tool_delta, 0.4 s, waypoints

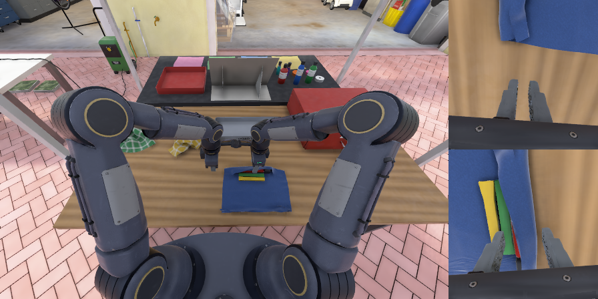R 138 641 414, 0 100 0, 0 0 100, 47. L -47 607 385, 0 100 -1, 0 -1 -100, 14. Base. Head 0 52. Camera 693, 0 78 62, 100 0 0

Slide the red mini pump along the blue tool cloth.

R500499524 B500500500
